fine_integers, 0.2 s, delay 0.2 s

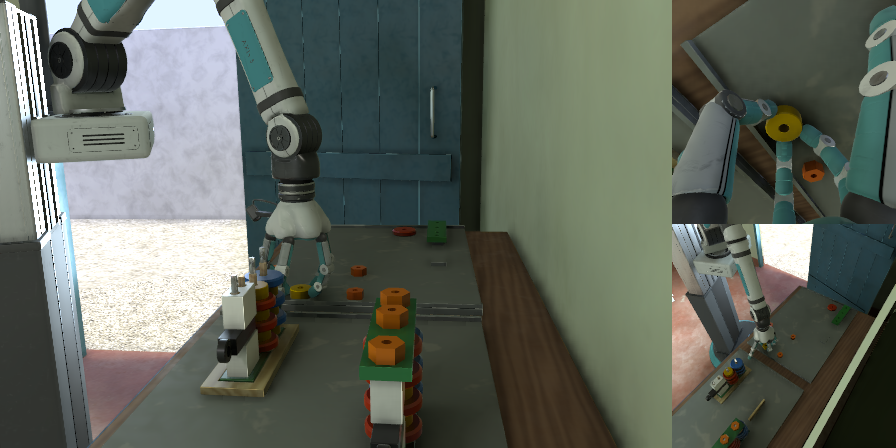R 397 -352 30, 0 0 -100, 97 -23 0, 33, tips 0 -25 146, 104 -34 137, 15 20 146, -14 20 146, -104 -34 137. Base. Camera 213 -1340 358, 24 95 -22, 97 -25 -3
39710,-35223,2981,24674,19434,38,3341,0,-2486,14582,10366,-3365,13691,1469,2014,14597,-1405,1985,14602,-10383,-3398,13678,0,0,0

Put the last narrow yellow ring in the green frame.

39127,-36292,8137,24802,19281,29,1864,0,-1830,14316,9582,-3123,14251,1100,1497,14378,-1035,1446,14351,-9545,-3105,14233,-7,17,0
